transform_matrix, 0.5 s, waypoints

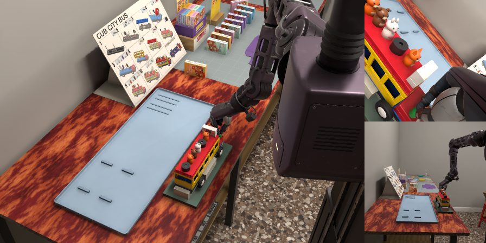R 223 -377 93, 0 -1 -100, 99 -11 1, 0, tips 11 35 104, 15 42 105, 5 37 58, -8 35 51, -18 34 46. Base. Camera 244 605 987, 7 -75 -66, -99 -10 0
matrix: 0.107 0.994 0.004 0.223 0.994 -0.107 -0.008 -0.377 -0.008 0.005 -1.000 0.093; gripper: 0.000; thumb: 0.011 0.035 0.104; index: 0.015 0.042 0.105; middle: 0.005 0.037 0.058; ring: -0.008 0.035 0.051; little: -0.018 0.034 0.046
base: 0.000 0.000 0.000

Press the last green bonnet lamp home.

matrix: 0.106 0.994 0.000 0.223 0.994 -0.106 0.002 -0.377 0.002 0.000 -1.000 0.085; thumb: 0.013 0.044 0.101; index: 0.016 0.033 0.102; ring: -0.008 0.034 0.051
